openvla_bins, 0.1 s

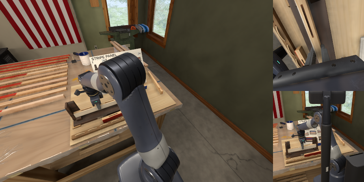R -249 100 675, 0 72 70, -42 -63 65, 18. Base. Camera 628, 0 -71 -70

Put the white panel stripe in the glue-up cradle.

128 129 129 129 128 129 1 128 128 128
